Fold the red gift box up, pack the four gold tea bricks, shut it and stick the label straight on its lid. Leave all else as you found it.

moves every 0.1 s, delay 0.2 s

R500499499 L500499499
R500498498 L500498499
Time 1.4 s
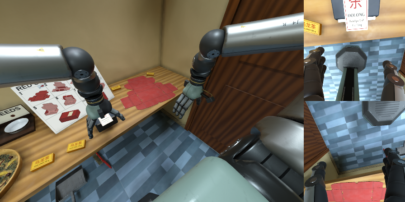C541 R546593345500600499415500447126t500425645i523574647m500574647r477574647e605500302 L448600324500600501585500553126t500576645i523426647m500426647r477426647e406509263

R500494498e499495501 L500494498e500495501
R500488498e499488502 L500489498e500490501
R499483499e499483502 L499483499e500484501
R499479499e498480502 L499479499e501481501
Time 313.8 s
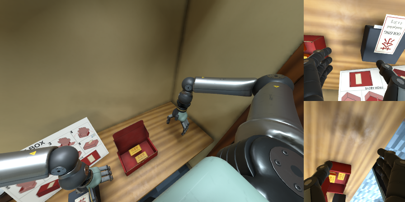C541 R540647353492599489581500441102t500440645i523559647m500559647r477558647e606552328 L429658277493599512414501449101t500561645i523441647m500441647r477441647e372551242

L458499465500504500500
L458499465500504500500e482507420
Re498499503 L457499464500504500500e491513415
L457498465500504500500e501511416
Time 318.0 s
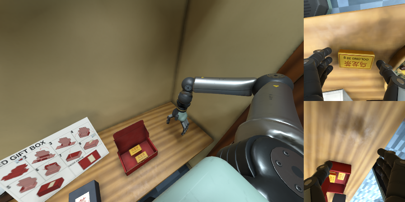C541 R540647354492599489581500441102t500440645i523559647m500559647r477558647e606551328 L354686217495599513407500464097t500558645i523444647m500444647r477444646e373559158

Lt500493500i500512500m500512500r500512500
Lt500495500i500512500m500512500r500512500
Lt500505500i500499500m500501500r500501500
Lt500498500i500499500r500501500
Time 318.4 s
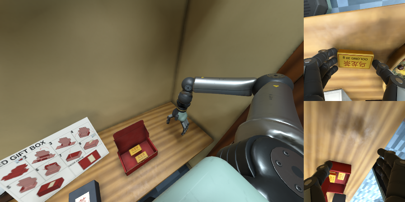C541 R540647354492599489581500441102t500440645i523559647m500559647r477558647e606551328 L353686217495599513407500464077t500551645i523456647m500456647r477456647e373559158

Lt500490501i500501500m500501500r500501500
Lt500487500i500506500m500505500r500505500
Lm500506500r500506500
Lt500487499i500510499m500511499r500511499
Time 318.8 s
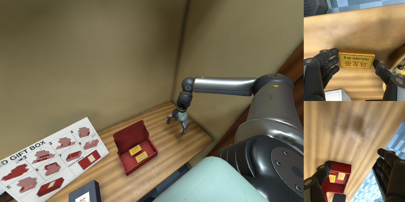C541 R540647354492599489581500441102t500440645i523559647m500559647r477558647e606551328 L353686217495599513407500464077t500551645i523456647m500456647r477457647e373559158

Lt500487499i500510499r500512499
Lt500486499r500511499
Lm500509499
hold
L501498499
L501488499
L501476499
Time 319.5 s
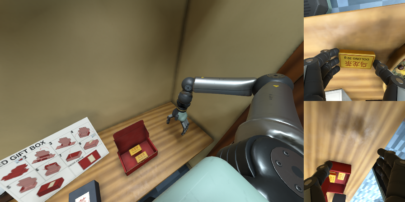C541 R540647354492599489581500441102t500440645i523559647m500559647r477558647e606551328 L353686217495599513407500464075t500551645i523458647m500458647r477459647e373559158

L501463499
L503456501
L509458506
L517465513500499500500
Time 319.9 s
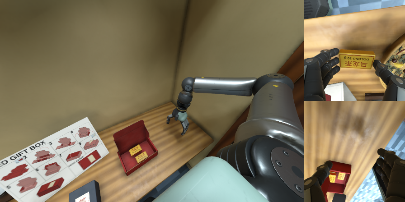C541 R540647354492599489581500441102t500440645i523559647m500559647r477558647e606551328 L353676217495599513407500464075t500551645i523458647m500458647r477459647e377557152

L526478521500498500500
L534490526499498500500
L539496530499497500500
L541499532500497500500
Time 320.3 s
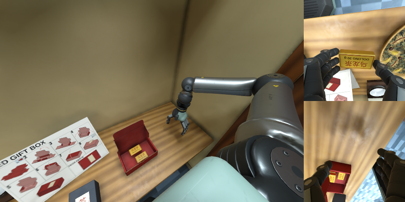C541 R540647354492599489581500441102t500440645i523559647m500559647r477558647e606551329 L362661224494599513407500462075t500551645i523458647m500458647r477459647e377556151

L542499533500497499500
L543498533500497499500
L543498533500497500500
L542498533500498500500e481503559
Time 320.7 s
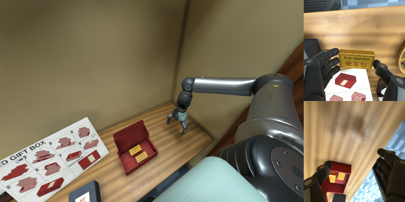C541 R540647354492599489581500441102t500440645i523559647m500559647r477558647e606551328 L377661237494599512409500459075t500551645i523458647m500458647r477459647e371557161

L542498533500498500500e485503566
L541498533500497500500
L542499532500496500500
L542498533
